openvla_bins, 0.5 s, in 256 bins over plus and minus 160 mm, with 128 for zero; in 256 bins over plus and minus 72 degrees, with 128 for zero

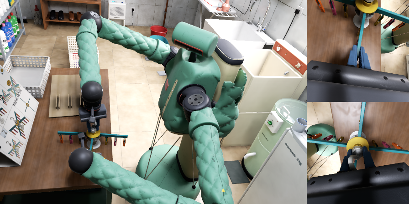R -275 121 1117, -13 77 62, -91 16 -39, 25. L -271 235 1031, -14 17 97, 99 6 13, 7. Base. Camera 1770, 13 -77 -62

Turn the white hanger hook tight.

128 128 128 115 206 190 0 128 128 128 128 128 128 0 128 128 128
